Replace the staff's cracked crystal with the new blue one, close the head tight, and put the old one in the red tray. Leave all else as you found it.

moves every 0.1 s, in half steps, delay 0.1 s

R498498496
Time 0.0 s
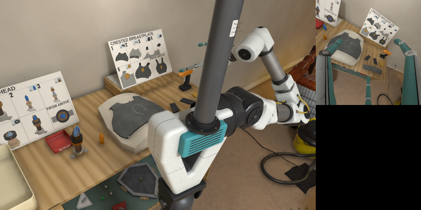C537 R556637509455561565582498558175t500404700i583548700m417548700e649656453

Re492520497
Re484528504
Re474534511
Re469538514
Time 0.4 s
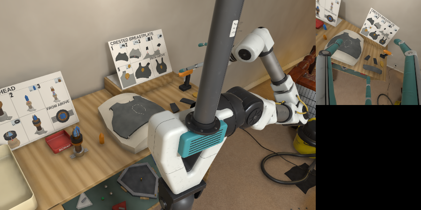C537 R556637508455561565582498558175t500404700i583548700m417548700e648657453

R492498497496502505500t500506500i495497500m505497500
R482502500489504508500t500512500i490494500m510494500
R459514504472510519500t500512500i490494500m510494500e493494517
R430528505452518532500t500511500i491495500m509495500e497476529
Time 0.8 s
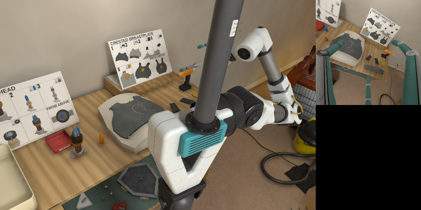C537 R554638509454562564582503556160t500414700i575543700m425543700e645659456

R402542500440526541500t500511500i490495500m510495500e498456535
R384550491436532541500t500511500i491495500m509495500e492448545
R381550479442532535500t500511500i491495500m509494500e486442550
R388544473451530528500t500511500i491494500m509494500e473450555
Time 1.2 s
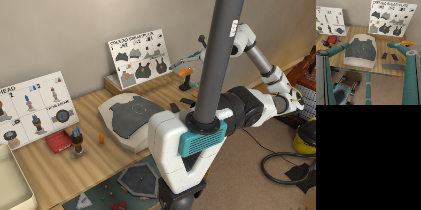C537 R538646508448571548585538536132t500429700i563536700m437536700e645650463

R396538471458528522500t500511500i491494500m510495500e448494564
R390536468458530520500t500511500i490494500m510495500e401544582
R377540463456532519500t500500499i499500500m501500500e362572589
R366544460455536517500t500508500i489494500m511494500e343572583
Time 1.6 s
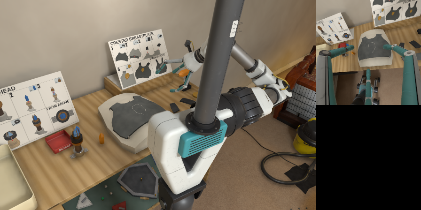C537 R520654503446575538583555509103t500443700i551529700m449529700e635646475

R364544457455540513500t500501500i499500500m500499500
R365544454455542510500t500504500i496498499m503498499e351534561
R365544454457542509500e369504551
R367546455459544508500i499499500m502499500e378498539
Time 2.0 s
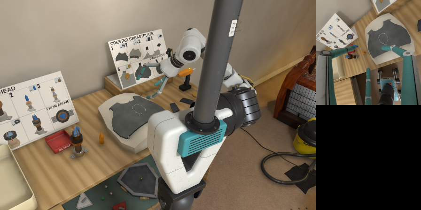C537 R498662496448580529577559474096t500446699i547527699m453527699e606657489

R369546454458546506500e379494532
R369548454460548505500e370504519
R369548454462550504500e374496514
R370552451463550504500e375506503
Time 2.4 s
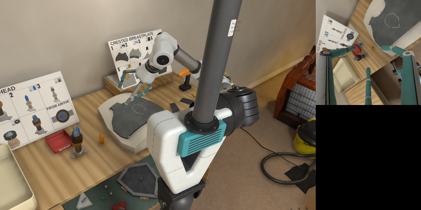C537 R476671488453585522564550441094t500446699i546527700m454526700e583656496

R372552450465552503500e373514490
R372556450465554503500e376510484
R373558452467556502500e381510477
R375560451470558502500
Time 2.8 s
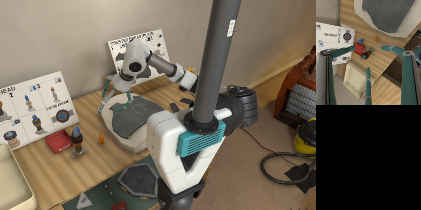C537 R454681480459589517541535416094t500446699i546527700m454526700e560658495

R377562452470560502500
R389560452474556502500
R403552458477552503500e414522453
R426542467483540502500e439502471
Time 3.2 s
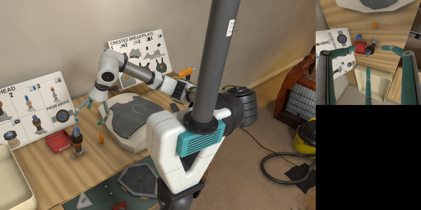C537 R434691472464592515509519402094t500447699i546527700m454526700e539661488

R447530476488530502500e459494483
R467516486494518501500
R484508491496510502500
hold
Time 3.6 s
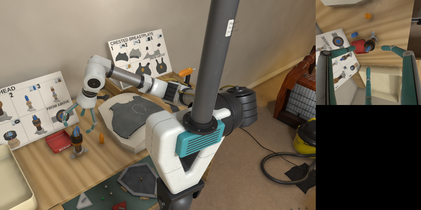C537 R425697469466593514492512401094t500446699i546527700m454526700e530661484

hold
hold
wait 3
R499496494
hold
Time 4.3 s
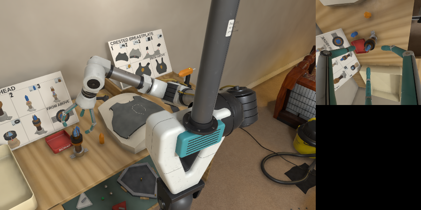C537 R425697468465593514491512401094t500446699i546527700m454526700e530661483

hold
hold
hold
R494508501496504493500t500505500i496498500m504498500
R487516505493506486500t500510500i491495500m509495500
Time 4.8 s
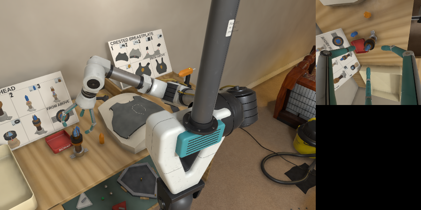C537 R425697468465593514491512401094t500446699i546527700m454526700e530661483

R476530510487510475500t500512500i490494500m510494500
R469538514483514468500t500502500i498499500m502499500
R468544517483516464500t500507499i492495499m508495499
R469544514483516464500t500504500i496498500m503498500e421454462
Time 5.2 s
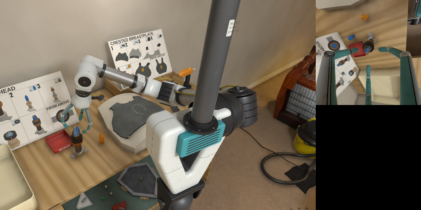C537 R423701470477597509487506401073t500458699i537522700m463521700e522659480

R474540511486514469500t500505499i494497499m506497499e431450468
R480540509490512476500t500500501i501500500m499501500e444458471
R489550506494506485500e467486477
R495560503
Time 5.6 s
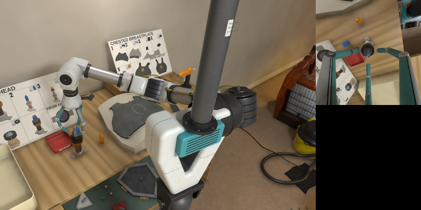C537 R419709471497600501480500402062t500462699i532519699m468519699e510651474

R499566498
R501558497t500503500i498499501m502499501
R501538497t500506500i496498501m504498501
R501520497i496498500m504497500
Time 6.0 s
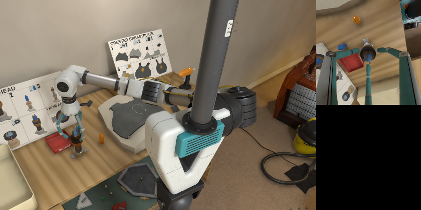C537 R419720472501600500479500402064t500462700i534519699m467520699e508653471

Rt500501500i495497500m505497500
Ri495497500m505497500
Ri495498500m505497500
Ri499500500m505497500
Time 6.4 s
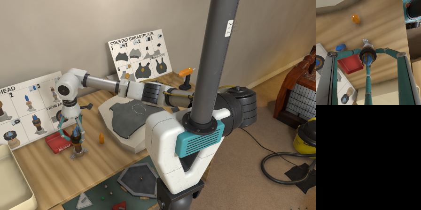C537 R419722472500600500479500402053t500465700i528516700m473516700e508655471

Rt500505499i494497499m505497499
Rt500511498i487493497m511494497
R501498497500476500500t500516496i481489494m518490494
R501498497500432500500i481489494
R501496497500392500500m518490494
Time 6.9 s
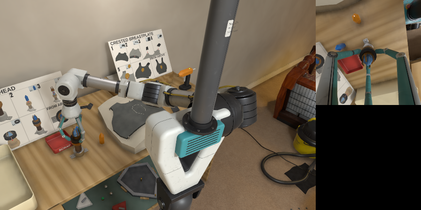C537 R419722472500600500485500401049t500468699i526516700m474514700e508655471

R498496496500368500500i485485495m521493494
R498496496500360500500t500513497i487482495m522496494
R498496496500356500500
R499496498500356500500e497488504
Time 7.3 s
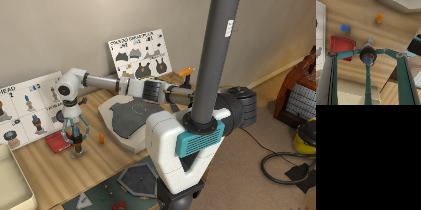C537 R419722472500600500556500417049t500468699i527516700m475515699e509652473

R499496498500356500500i482487494m517491495
R499496498500358500500
R499496498500358500500
R499496498500358500500
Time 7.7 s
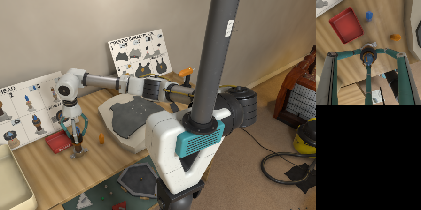C537 R419722472500600500599500486049t500469699i528516700m476516699e509650474

R498496496500358500500
R496496497500358500500
R496496497500356500500e498492501
R496496497497356499500
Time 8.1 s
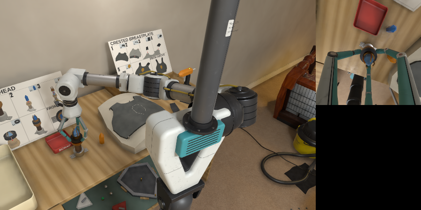C537 R419722472500600501577500563049t500469699i527517700m475516699e509647475

R497498495497356499500
R497498495500358500500
R497496495500358500500t500511498i483485495m519491495
R497496495500358500500
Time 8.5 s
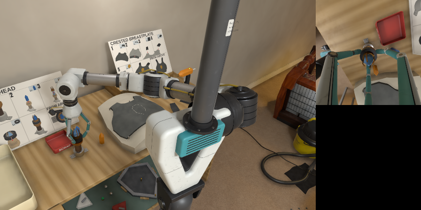C537 R419722472500600500505500600049t500469699i527517699m475515699e509645475

R496498493499358498500
R496498493499358498500
R498498492499356498500i482485494m520492494
R498498492497382499500e496500497
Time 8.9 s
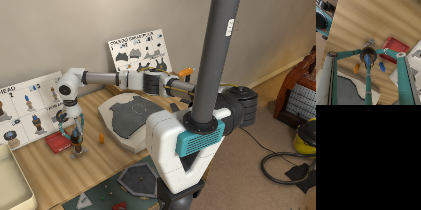C537 R419722473500600500430500571049t500468699i527516699m475515699e508643476

R498498492497426499500
hold
R500498491500490500500
hold
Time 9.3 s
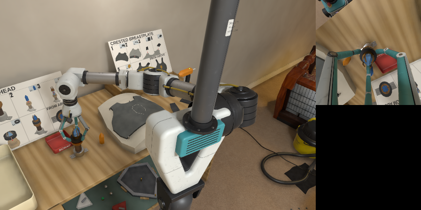C537 R419722473500600500407500536049t500468699i527516699m475515699e508643476

hold
Rt500509498i487488496m515494496
Rt500503500i496496499m505498499
R500498491500502500500t500499500i501500500m499500500
R500498491500510500500t500499500i501500500m499501500
R499498494500548500500t500498500i502501500m499501500
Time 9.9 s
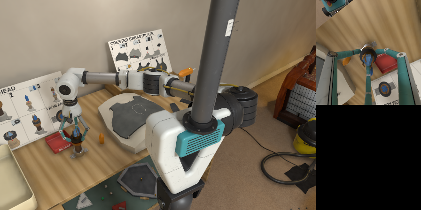C537 R419722472500600500407500536052t500467699i527517699m472516700e508643476

R500498496500590500500t500498500i502502500
R501498497500622500500t500497500i503502500m499500500
R501498497500636500500t500498500
R501498497500640500500t500500499m500499499
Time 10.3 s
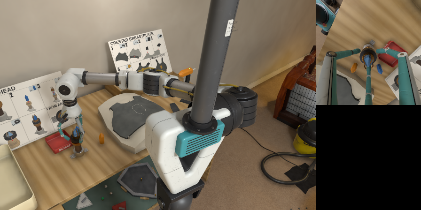C537 R419722472500600500436500577058t500464699i530518699m470519700e508643476

R499498498500640500500t500501500
R499498498502640499500e500516491
R499498498503640501500
R501500497503640501500
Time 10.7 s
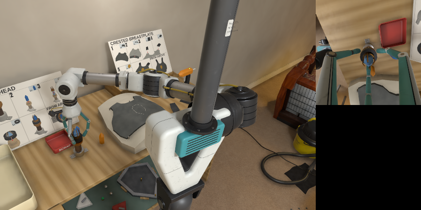C537 R419722472500600500512500599058t500465699i531519699m470518699e508644475

R501498497501640502500i501500500m498501500
R501498497500640500500t500499500
R499498498500640500500
R499498498500640500500
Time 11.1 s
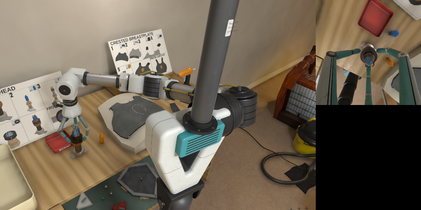C537 R419722472500600500581500559060t500464699i531519699m469519699e509647475

R499498498503640501500
R501498497503640501500
R501498497502640499500e496518488
R501498497500640500500
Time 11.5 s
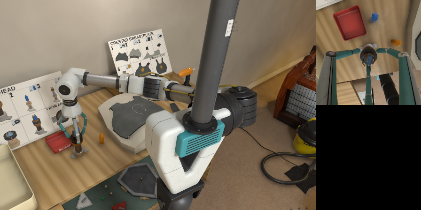C537 R419722472500600500598500482060t500464699i531519699m468519699e509648474

R499498498500640500500
R499498498500640500500
R499498498501640502500
R500500496500640500500
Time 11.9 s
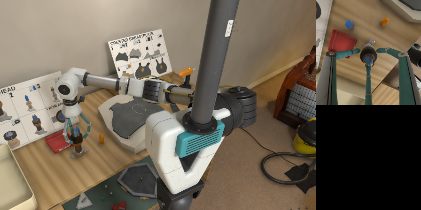C537 R419722472500600500554500416060t500464699i531519699m468519699e509651473

R501498497502640499500
R501498497502640499500
R499498498502640499500e497518486
R499498498501640502500
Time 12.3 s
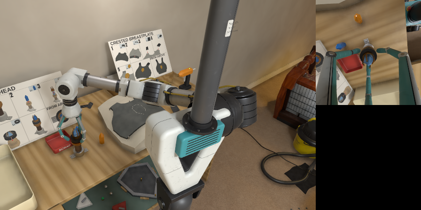C537 R419722472500600500475500403060t500464699i531519699m468519699e509654472

R501498497500640500500
R501498497500640500500
R501498497500632500500t500502500i498498500m501499500
R499498498502594499500t500504500i496497500m503497500
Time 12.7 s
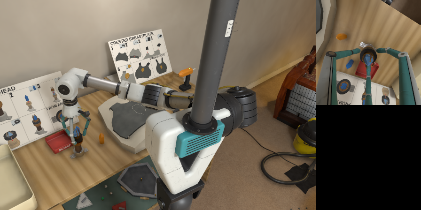C537 R419722472500600499412500452060t500464699i531519699m468519699e509657470

hold
Rt500504500i496498500m503498500
R501498497501502502500t500504500i500501500m504498500
Rt500499500i500501500
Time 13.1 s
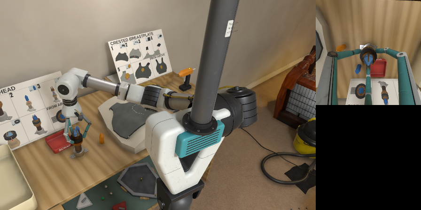C537 R419722472501600500402501481052t500468699i529516700m472516699e508658469

R499498498500490500500t500501500i498500500m501500500
R498498496500452500500t500506499i490495498m506496499
R498498496500408500500t500512497i485491496m513492496
R501498497500376500500t500514497i482489495m518491495
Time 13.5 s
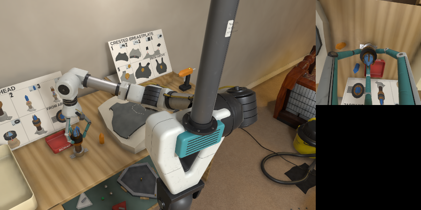C537 R419722472500600500406500467051t500468699i527516699m472515699e508658469

R499498498500362500500i484489495e499484507
R499498498499360498500
R501498497500358500500
R501498497500358500500i483489495
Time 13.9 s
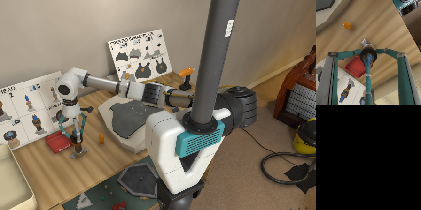C537 R419722472500600500457500410049t500469699i527516699m473515699e509655471

R501498497500358500500
R501498497502358499500
R501498497502358499500
R501498497499358498500e496488502
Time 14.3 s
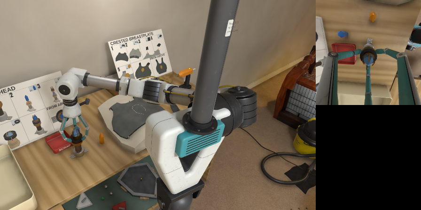C537 R419722472500600500537500407049t500469699i527516699m473515699e509652473

R499498498499358498500
R499498498499358498500
R501498497500358500500
R501498497500358500500
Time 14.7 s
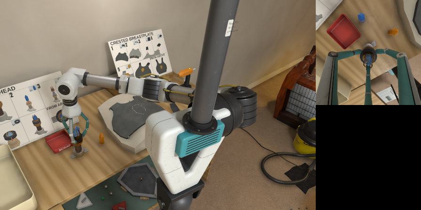C537 R419722472500600500594500465049t500469699i527516699m473515699e509650473

R501498497500358500500
R499498498500358500500
R499498498500358500500
R499498498500358500500e498494501
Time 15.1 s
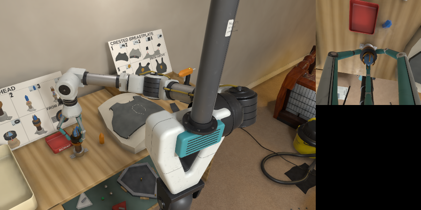C537 R419722472500600500589500545049t500469699i527516699m473515699e509647475

R499498498500358500500i484488495m518492495
R499498498500358500500
R499498498500358500500
R499498498500358500500
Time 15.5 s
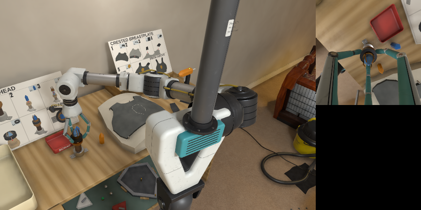C537 R419722472500600500527500596049t500469699i527516699m473515699e509646475

R499498498500358500500
R499498498499358498500
R499498498499358498500
R499498498500358500500
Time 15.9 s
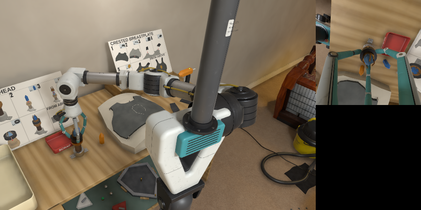C537 R419722472500600500447500585049t500469699i527516699m474515699e509643476

R498498496500364500500e497496499
R498498496500404500500
R498498496500448500500
hold
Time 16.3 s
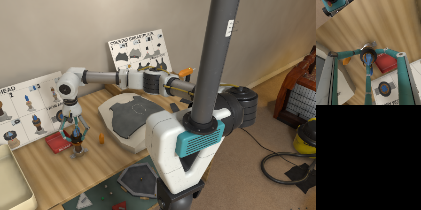C537 R419722473500600500405500532049t500469699i527515699m474515699e508642476

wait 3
Rt500507498i492495498m508496498
Rt500501500i500500501m500500501
Rt500499500i501500500m499500500
R500500496502510499500t500499500i501501500m499501500
R501500497502548499500t500498500i502501500m499501500
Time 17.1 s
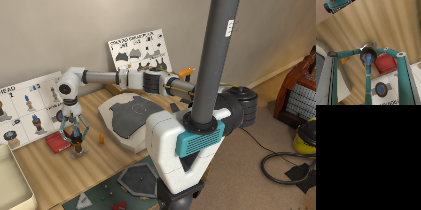C537 R419721473500600500404500528053t500467699i529516700m472516699e508642476

R501500497500592500500t500498500i502501500m498502500
R501498497500624500500t500498500i502501500
R501498497500636500500
R499498498500640500500t500499500i501501500m499500500
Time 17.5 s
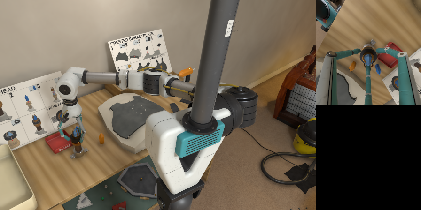C537 R419722472500600500430500572058t500465699i531517700m470518699e508643476

R499498498501642502500t500499500e497516495
R499498498503642501500m499501500
R501498497502642499500m499501500
R501498497500642500500
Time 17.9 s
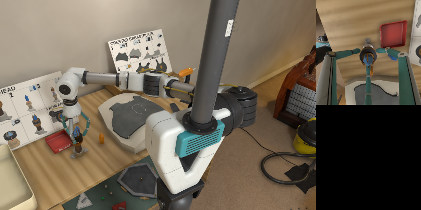C537 R419722473500600500505500600059t500464699i531518700m469518699e509644476

R500498496500642500500
R501498497501642502500
R499498498503642501500
R499498498503642501500e498516492
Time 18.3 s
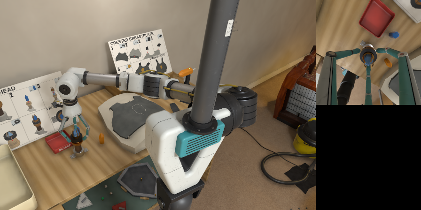C537 R419722472500600500577500564060t500464699i531518700m469518699e509646475

R498498496500642500500t500499500
R500500496500642500500
R501498497500642500500
R501498497502642499500
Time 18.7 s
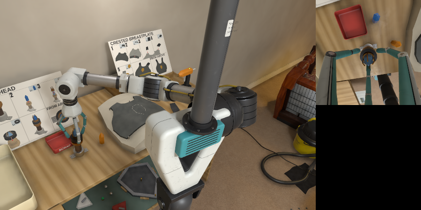C537 R419722472500600500599500486060t500463699i531518700m469518699e509649474

R501498497502642499500
R498498496502642499500
R499498498501642502500e497518490
R498498496501642502500
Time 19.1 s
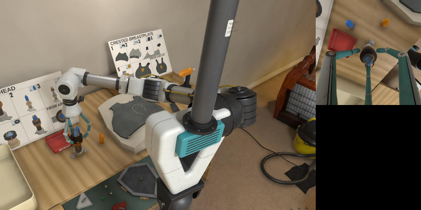C537 R419722473500600500557500418060t500463699i531518700m469518699e509650473

R501498497501642502500
R501498497500642500500
R501498497500642500500
R500498496500642500500e494518485
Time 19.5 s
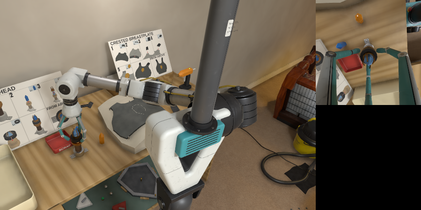C537 R419722473500600500477500403060t500463699i531518700m469518699e509653472

R499498498502642499500
R499498498502642499500
R499498498500634500500t500502500i497499500m502499500
R501498497500594500500t500504500i496497500m504497500
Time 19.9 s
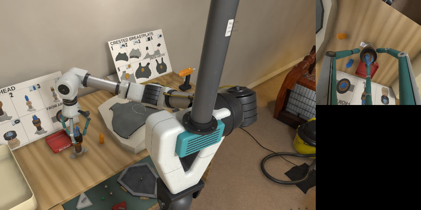C537 R419722473500600500413500451060t500463699i531518700m469518699e508656470

R500498496500550500500i496497500
Rt500504500i496497500m504497500
Rt500504500i500501500m504498500
R499498498500498500500t500501500i498500499m501499500
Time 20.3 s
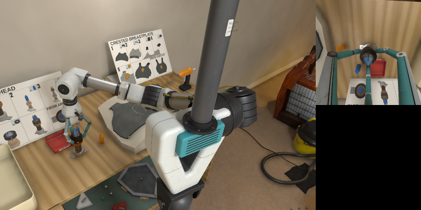C537 R419722472500600500402500480052t500467699i528515700m472516699e508658469

R499498498500490500500t500505499i490496498m508495498
R499498498500452500500t500510498i483491496m514491496
R501498497500408500500t500513497i481489495m518490495
R502498499500376500500t500513497i483489495m518492495
